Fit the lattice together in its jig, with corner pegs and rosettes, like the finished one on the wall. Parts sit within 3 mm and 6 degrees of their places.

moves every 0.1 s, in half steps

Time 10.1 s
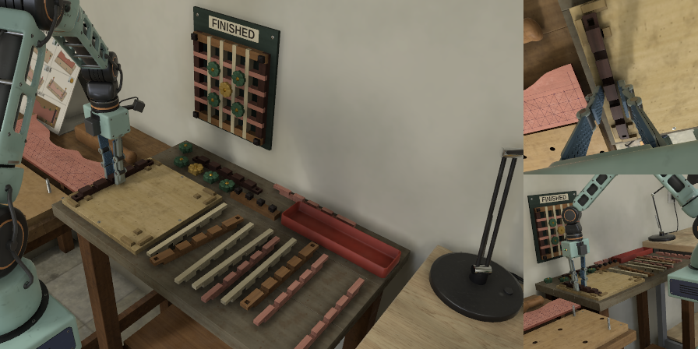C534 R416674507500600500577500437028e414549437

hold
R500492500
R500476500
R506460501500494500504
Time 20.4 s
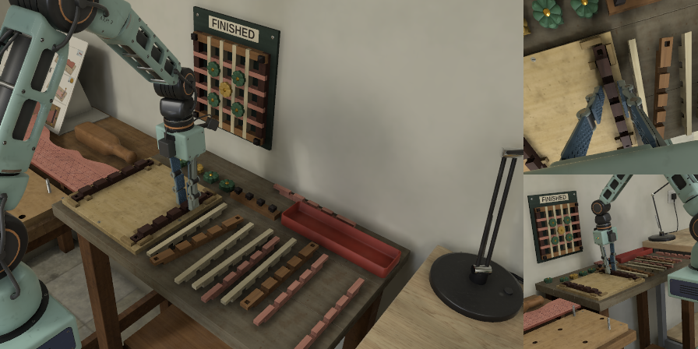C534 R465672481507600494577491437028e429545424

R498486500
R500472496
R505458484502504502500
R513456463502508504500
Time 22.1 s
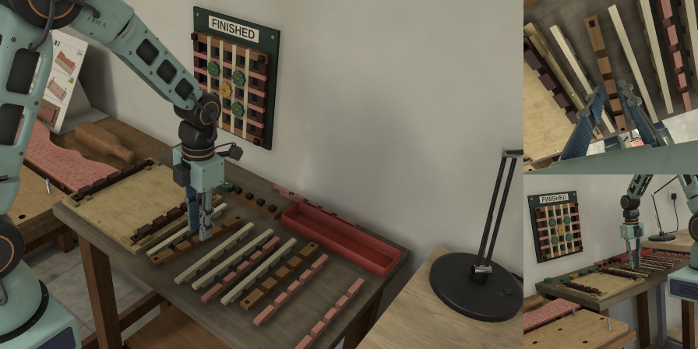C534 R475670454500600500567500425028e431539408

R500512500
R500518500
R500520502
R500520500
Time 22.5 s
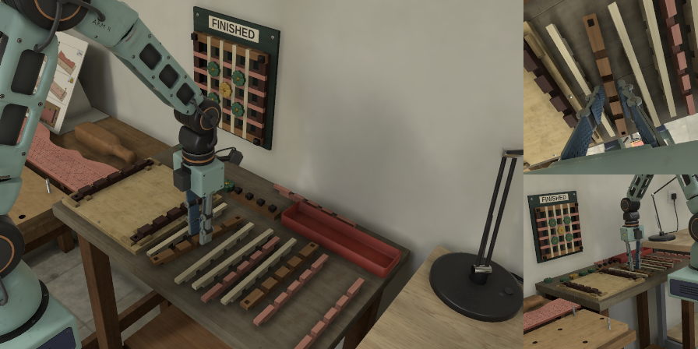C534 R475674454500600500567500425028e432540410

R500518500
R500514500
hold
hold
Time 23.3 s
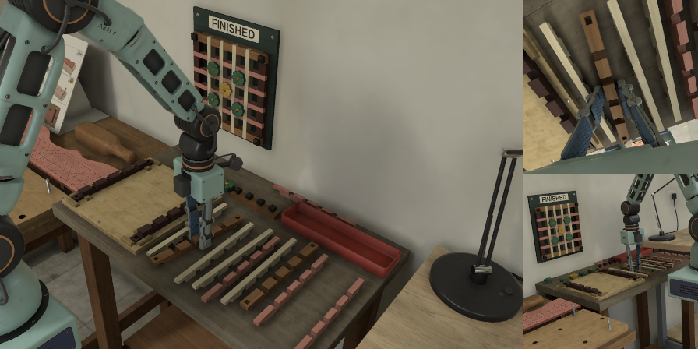C534 R475677454500600500566500425028e434541411

hold
hold
hold
hold
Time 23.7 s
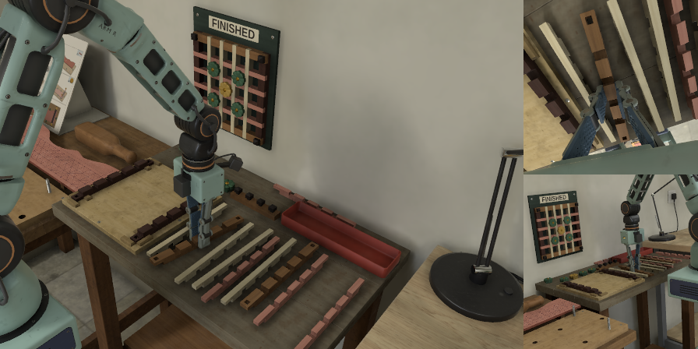C534 R475677454500600500566500425019e434541411

R500498500
R500488500
R500472500
R497452508500504500500
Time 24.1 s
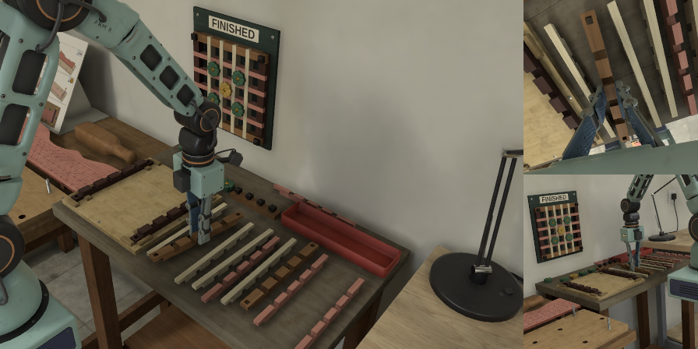C534 R475672454500600500566500424019e432540410

R494438519500512500500
R489450533500522500500
R484474544500532500500
R482492550498536500500
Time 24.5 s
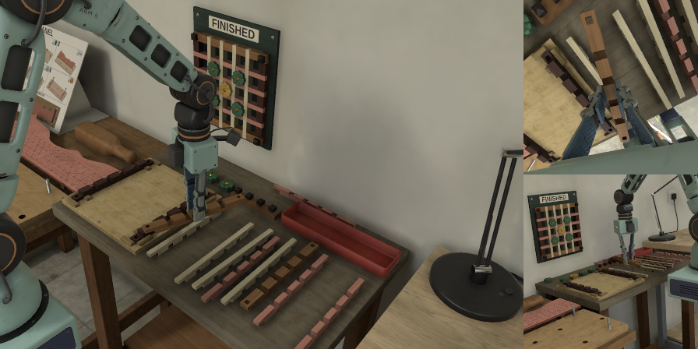C534 R472664462500600500550500413019e427538409

R482498550500536500500
R484500550500534500500
R484500550502534500500
R482500552502536500500
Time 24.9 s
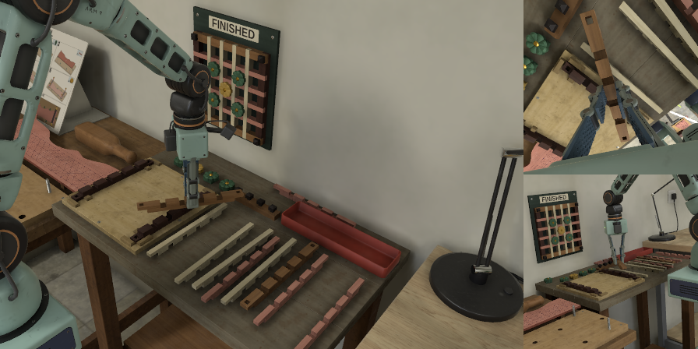C534 R469664471500600500528500404019e427540415

R482500550500534500500
R482500550500534500500
R482502550502534500500
R482500548502534500500
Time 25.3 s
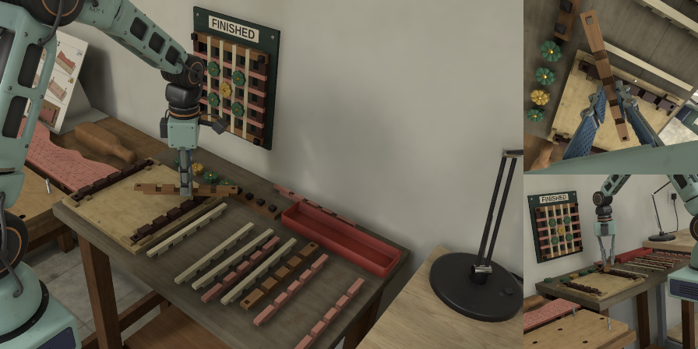C534 R464664484500600500499500400019e426543422

R482500548500536500500
R482500550500536500500
R482500550502534500500
R482498548502534500500
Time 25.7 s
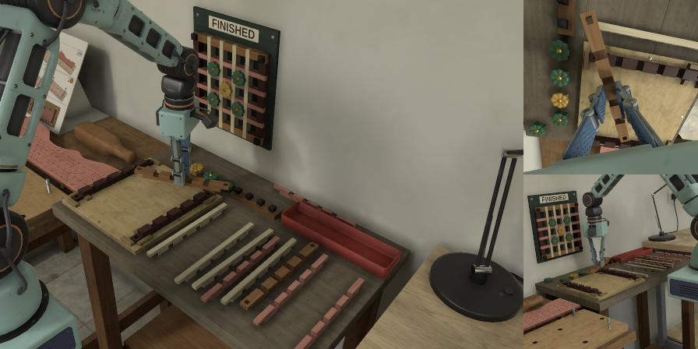C534 R460664494500600500472500404019e424546429

R482498550500536500500
R482500550500536500500
R484502550500534500500
R484502546502532500500
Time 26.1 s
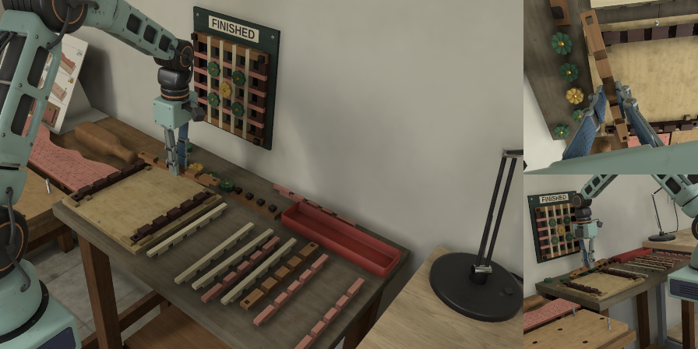C534 R456664505500600500448500415019e422550436

R486506541502530500500
R490514529500520500500
R495522514500510500500
R497516506
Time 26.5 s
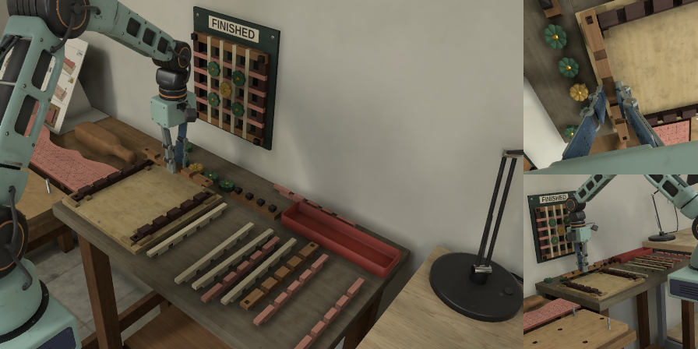C534 R455667511500600500437500423019e420554441

R498506502
hold
R500500500500502500500
hold
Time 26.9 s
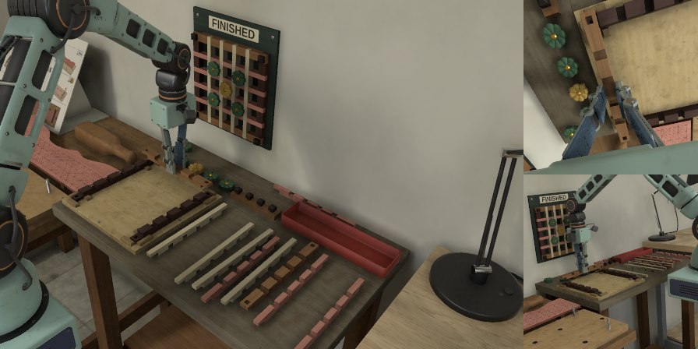C534 R454668511500600500436500423019e420555442

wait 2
R502502498
R502506498
R502510498
R500510500
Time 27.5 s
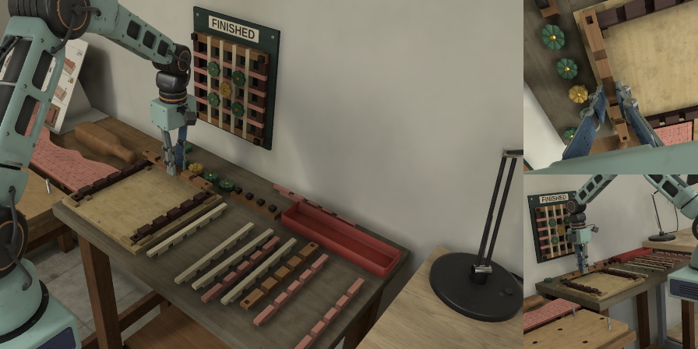C534 R455669510500600500436500423019e420555442

R500510500
R500510500
R500510500
R500510500
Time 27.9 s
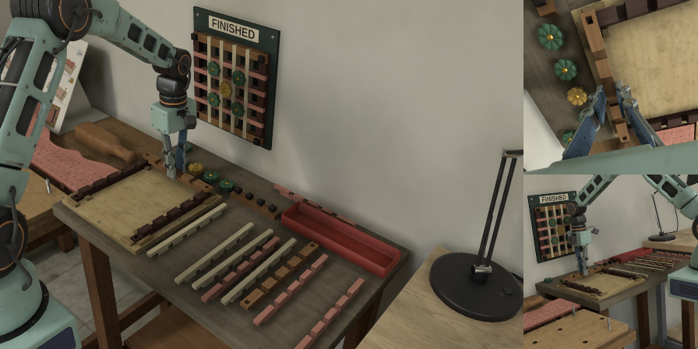C534 R455671510500600500436500423019e421556443

R500510500
R500510500
R500510500
R500510500
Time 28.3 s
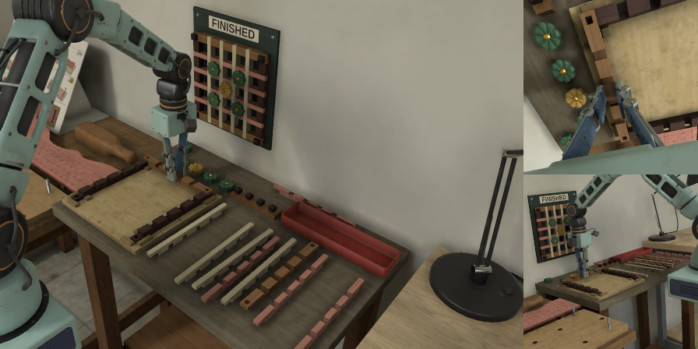C534 R455673510500600500436500423019e421557443

R500506500
hold
hold
R500504500500500500510
R500504500500500500509
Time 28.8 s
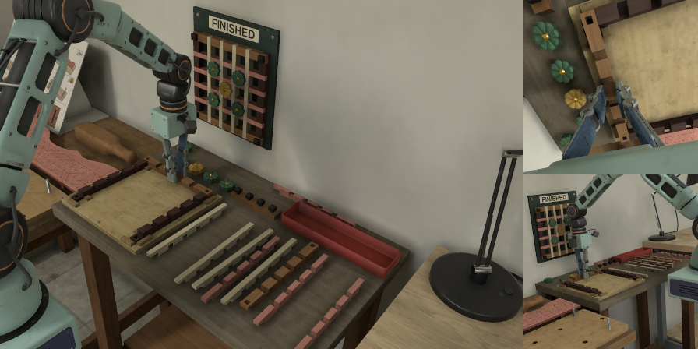C534 R455674510500600500436500423019e421557444

hold
R500500500
R500492500
R500480500
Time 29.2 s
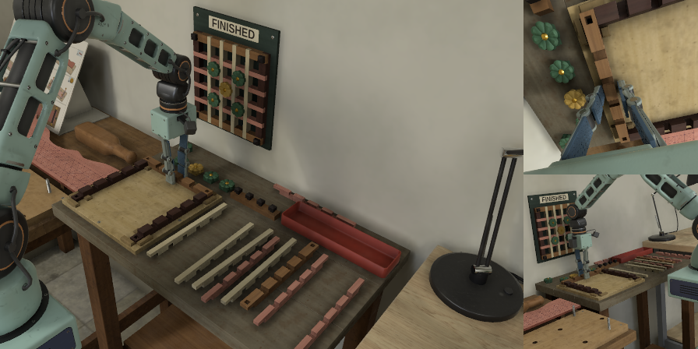C534 R455674510500600500436500423028e421557444

R506466497500500500494
R524450494502500498500
R547452490
R573470486504500498500
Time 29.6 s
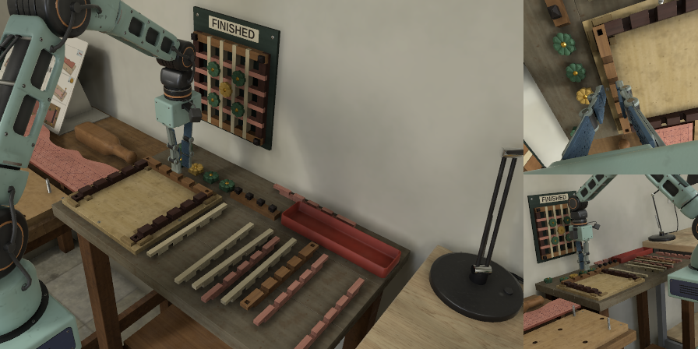C534 R460664509501600501436502423022e422553440

R591494480504500498500
R598500477506500495500
R596500478506500495500
R596500478506500495500
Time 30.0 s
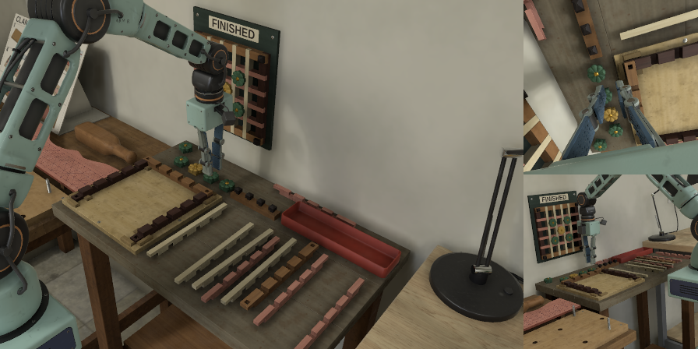C534 R480664505504600505436506423022e430555438

R600500477505502494500
R600502477505502494500
R597500480506500495500
R597500480506500495500
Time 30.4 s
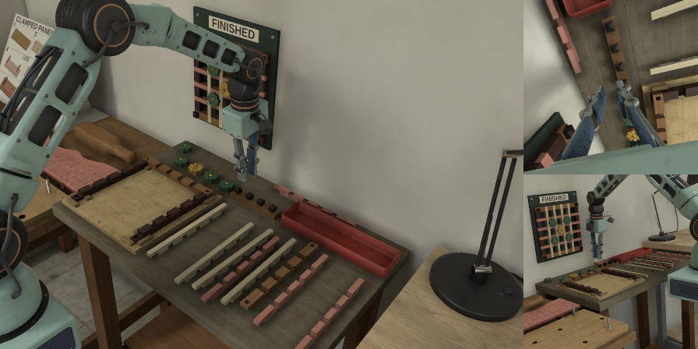C534 R502664500507599509436511424022e440559437

R598500477506500495500
R598500477505500494500
R593504480505500494500
R577518487504500496500
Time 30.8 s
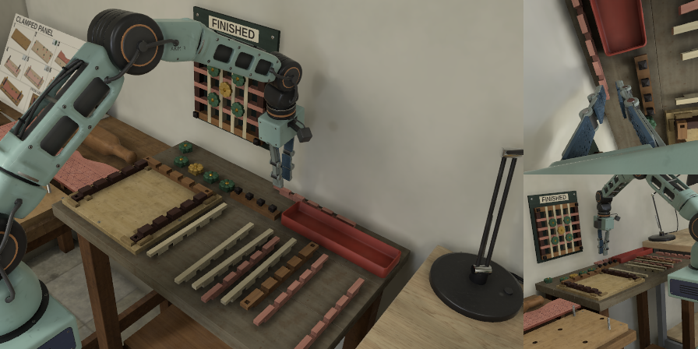C534 R523664495510599512437516424022e451565435

R560530493504500496500
R532534499
R510524503
hold
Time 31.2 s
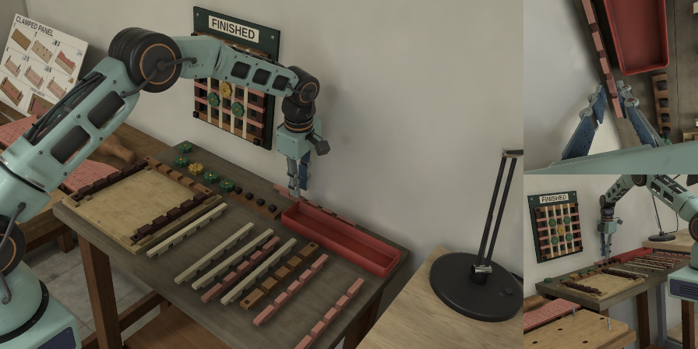C534 R532670495512598514437518425022e457571436

hold
hold
R500500500
R500504500
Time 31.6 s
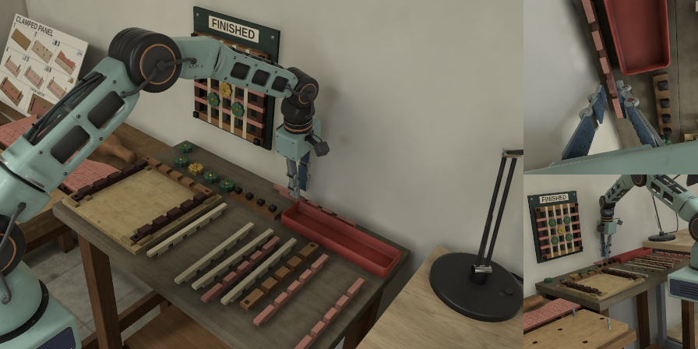C534 R532671495512598514437518425022e457571436

R502512500
R502518502
R502520504
R502518504
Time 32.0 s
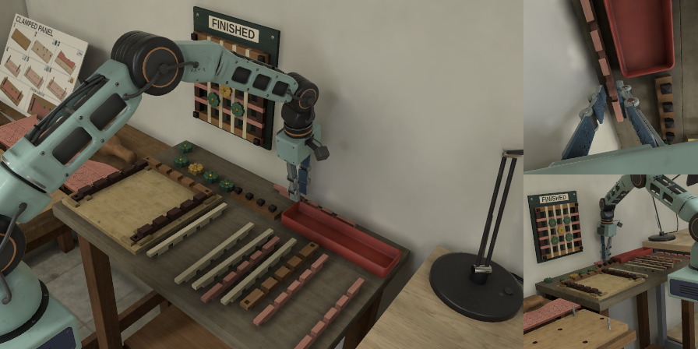C534 R532674495512598514437518425022e457573436

R502516502
R500514502
hold
hold
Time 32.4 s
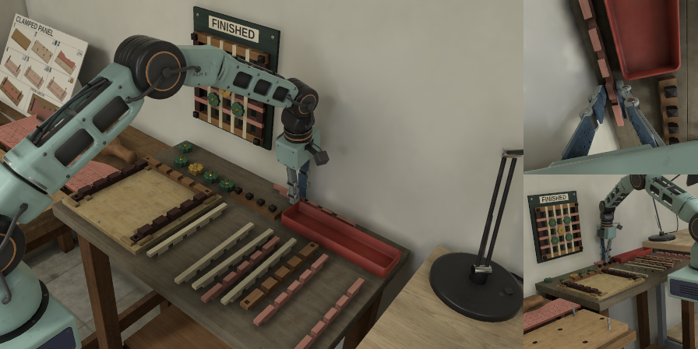C534 R532677496512598514437518425022e458575437

R500498500500500500484
hold
hold
hold
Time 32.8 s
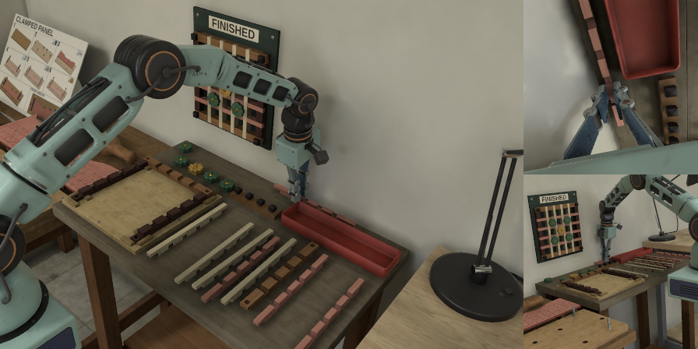C534 R532676496512598514437518425011e458575437

hold
hold
hold
R500488498
R496472496
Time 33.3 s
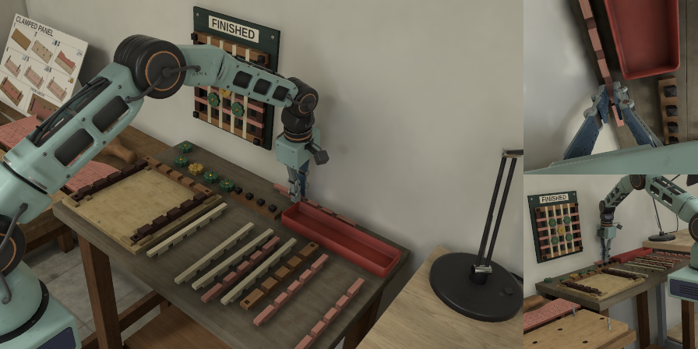C534 R532676496512598514437518425011e458574437

R485452493
R469438495498500502500
R442448501496500502500
R414474509494500505500
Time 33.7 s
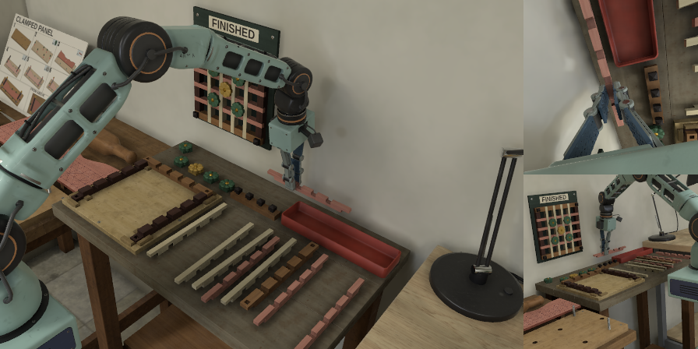C534 R525664495511598513437517425011e452565435

R399494515494500505500
R399500517494500505500e452464500
R397502517494500505500
R399500517494500505500
